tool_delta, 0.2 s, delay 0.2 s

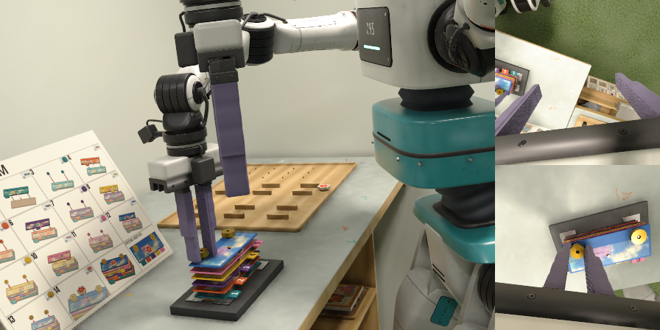R -118 369 977, 1 100 0, 72 0 69, 23. L -37 172 704, 0 100 0, 8 0 -100, 128. Base. Camera 462, -3 23 97, 99 11 0

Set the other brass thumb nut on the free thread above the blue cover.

R500500501500500500510 L500500500 B500500500
